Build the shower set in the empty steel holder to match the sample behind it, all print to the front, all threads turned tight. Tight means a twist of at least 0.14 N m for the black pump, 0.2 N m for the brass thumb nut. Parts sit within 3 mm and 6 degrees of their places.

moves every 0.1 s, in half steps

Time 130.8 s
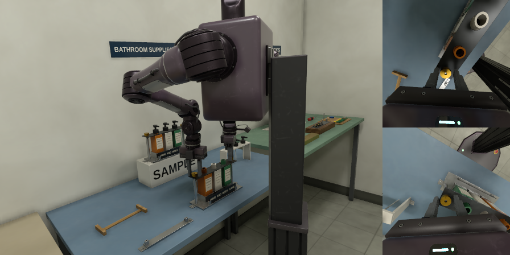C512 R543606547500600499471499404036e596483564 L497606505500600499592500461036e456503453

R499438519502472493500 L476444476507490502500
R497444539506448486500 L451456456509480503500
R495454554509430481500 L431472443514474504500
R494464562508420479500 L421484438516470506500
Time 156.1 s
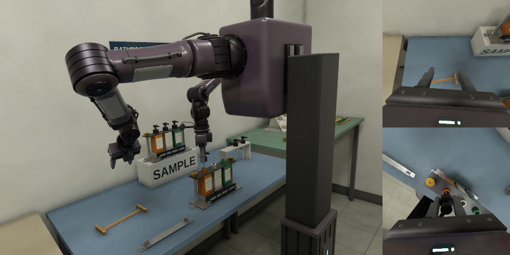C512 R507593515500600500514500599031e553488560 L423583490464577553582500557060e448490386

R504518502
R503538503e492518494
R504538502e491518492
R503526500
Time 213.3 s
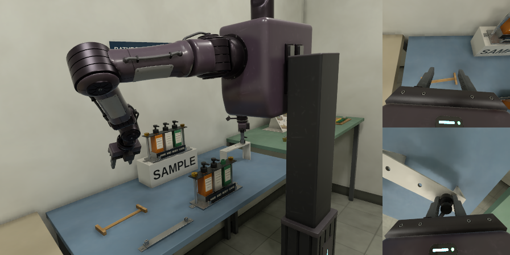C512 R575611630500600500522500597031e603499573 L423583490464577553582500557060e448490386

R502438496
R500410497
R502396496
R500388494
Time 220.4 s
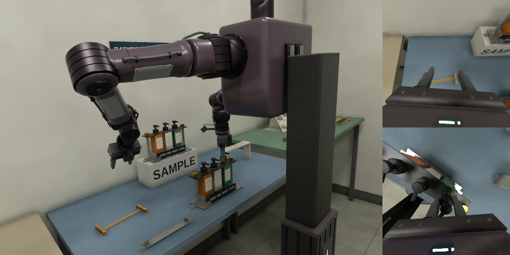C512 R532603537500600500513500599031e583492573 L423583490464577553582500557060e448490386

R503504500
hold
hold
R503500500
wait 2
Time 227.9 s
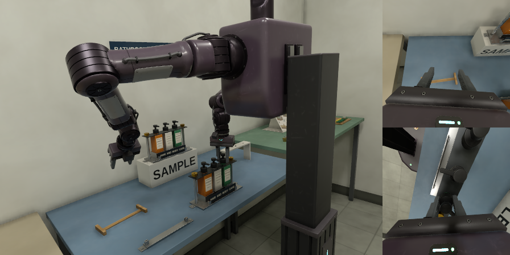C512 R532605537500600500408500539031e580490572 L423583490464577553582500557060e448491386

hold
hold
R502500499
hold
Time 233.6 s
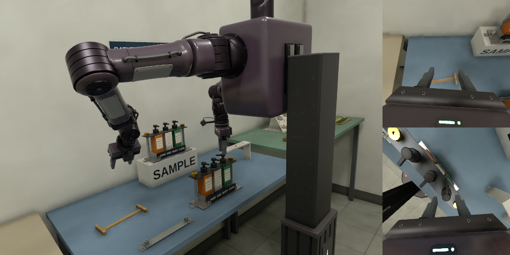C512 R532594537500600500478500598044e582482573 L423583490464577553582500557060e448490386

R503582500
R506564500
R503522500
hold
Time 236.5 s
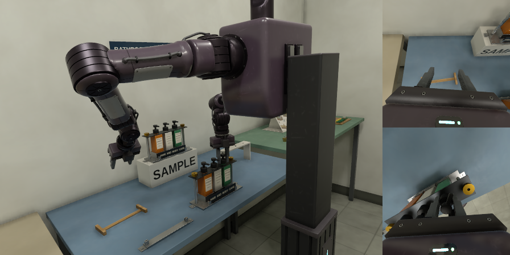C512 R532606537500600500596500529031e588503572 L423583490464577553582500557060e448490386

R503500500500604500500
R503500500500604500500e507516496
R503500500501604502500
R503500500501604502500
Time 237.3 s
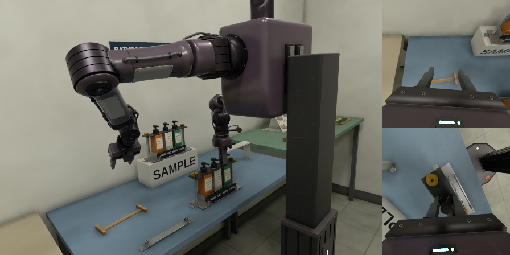C512 R532606537500600500519500402031e593511570 L423583490464577553582500557060e448490386

R503500500500604500500
R501500502500600500500e502512496
R503500500501576502500
R503500500501550502500
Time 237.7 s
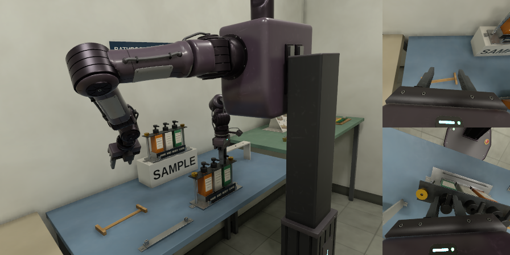C512 R532606537500600500452500412031e595514569 L423583490464577553582500557060e448491386

R503500500500526500500
hold
hold
R501498502500502500513
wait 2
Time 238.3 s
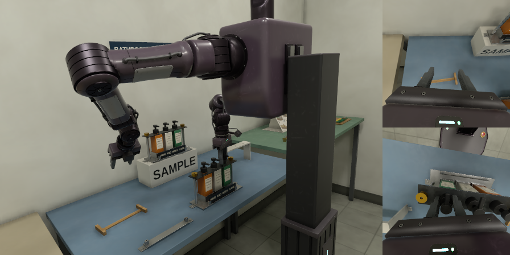C512 R532606537500600500443500418031e595515569 L423583490464577553582500557060e448491386

hold
hold
hold
R504500499
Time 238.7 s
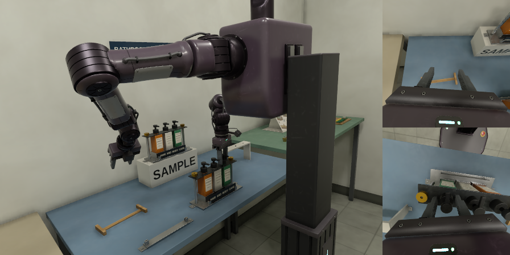C512 R532606538500600500442500418044e595514569 L423583490464577553582500557060e448491386

hold
hold
hold
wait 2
R503472500e492472509
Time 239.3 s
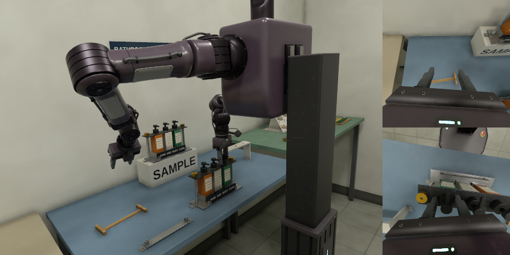C512 R532606537500600500442500418044e595515569 L423583490464577553582500557060e448491386

R503442500500500500516e484442519
R504420505502494499500e481422521
R506418510500480494500e480412520
R510444528501454489500e465404511
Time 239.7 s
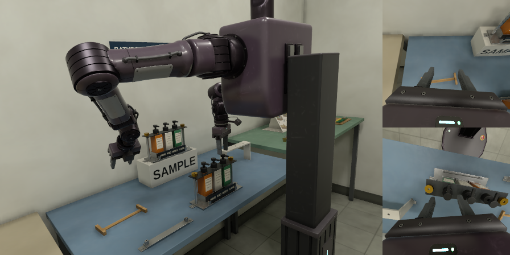C512 R532591539501600501448501415060e592499573 L423583490464577553582500557060e448490386

R515476545503430482500e451404504
R516490557503420479500e451428494
R516494557503418479500e462456493
R516494557503418479500e471472493
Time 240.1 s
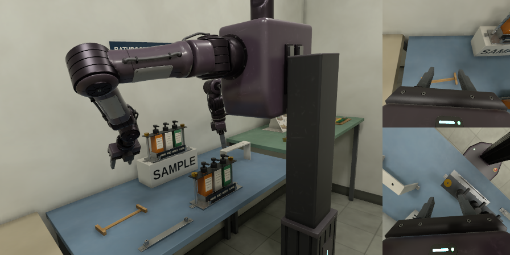C512 R535588550514599507503507400060e583483573 L423583490464577553582500557060e448491386

R516494557503416479500e472476492
R516494557504416481500e474476491
R515494558507416481500
R511492559510416484500
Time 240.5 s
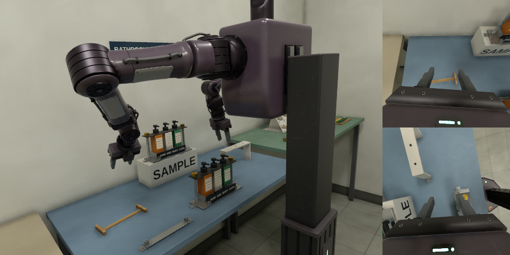C512 R538586563520595522563505422060e579477571 L423583490464577553582500557060e449491386

R509494560512416487500
R509494560516418491500e535490507
R508494559519418497500e567510514
R505492556520420502500e597526515
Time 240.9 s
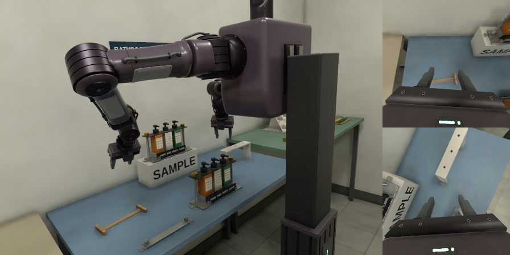C512 R539585576506591542597505475060e587476573 L423583490464577553582500557060e448490386

R504492551520422502500
R503492547518428503500
R501492541518434503500
R500494537515438503500
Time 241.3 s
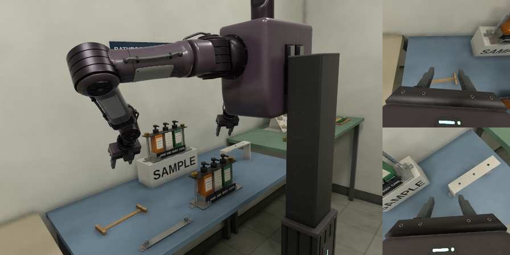C512 R539584586482585550597507523060e611477572 L423582490464577553582500557060e449490386

R498494535515438503500
R498492535515438503500
R500492531514444504500e587538466
R501494526511454504500e565538471
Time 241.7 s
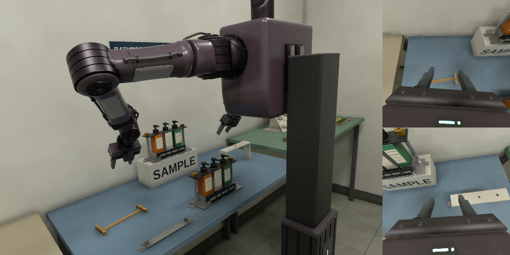C512 R539583594457578545574502567060e632482565 L423583490464577553582500557060e448490386

R501496517508468501500e534522482
hold
R499498498501496502500
hold
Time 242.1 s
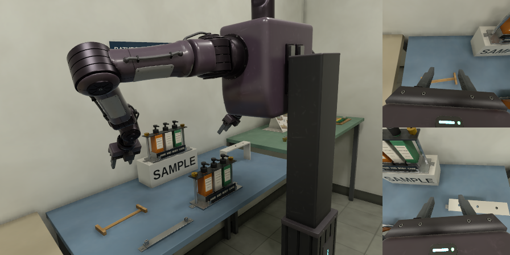C512 R539582597451577541564500577060e637485563 L423583490464577553582500557060e448490386

hold
hold
hold
hold
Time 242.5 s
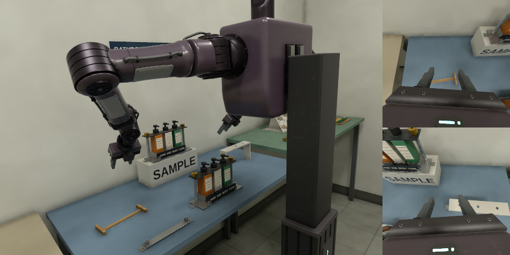C512 R539582597450576541563500577060e637485562 L423583490464577553582500557060e448490386

hold
hold
hold
hold
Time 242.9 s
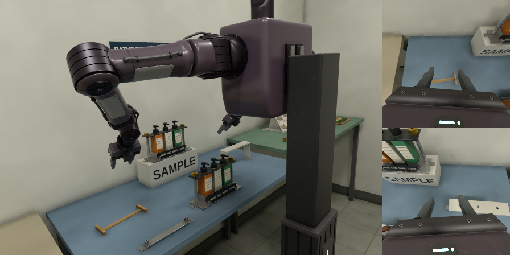C512 R539582597450576541563500577060e637485562 L423583490464577553582500557060e448490386

hold
hold
hold
hold
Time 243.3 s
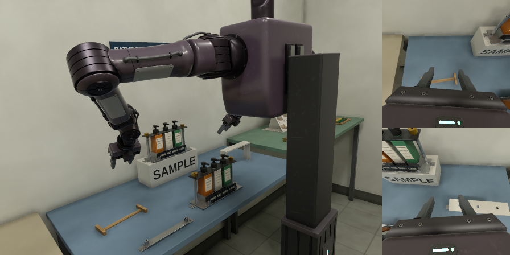C512 R539582597450576541563500577060e637485562 L423583490464577553582500557060e448490386

done
